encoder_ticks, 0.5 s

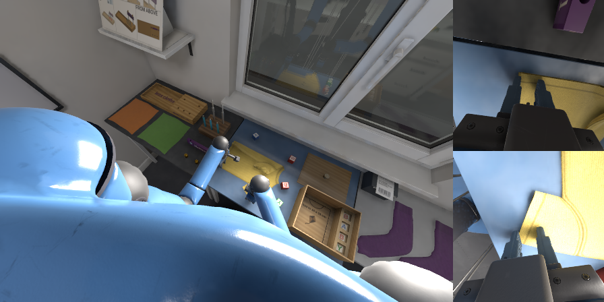R joints -38 -13 111 0 -99 -40, 300 -48 19, 0 0 -100, 98 -22 0, 27. L joints -8 -1 100 0 -99 85, 424 168 18, 0 0 -100, 97 -22 0, 25. Torso joints 690. Base. Camera 92 21 838, 45 16 -88, 33 -94 0
1620,1905,3311,2045,927,1596,27,1957,2033,3185,2047,923,3016,25,690,0,0,2048

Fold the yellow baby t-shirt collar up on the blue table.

1625,1904,3308,2050,933,1595,27,1957,2033,3174,2047,934,3016,25,690,0,0,2048
